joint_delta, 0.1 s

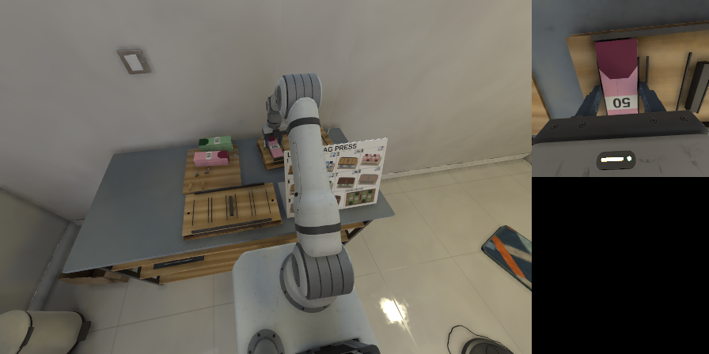R joints 3 53 77 0 49 -9, 709 -32 75, 0 0 -100, 10 -99 0, 61. Torso joints 482. Base. Head -10 53. Camera -3 137 755, 59 -11 -80, -18 -98 0

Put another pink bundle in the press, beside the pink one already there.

R500475499500526500500 B500500500
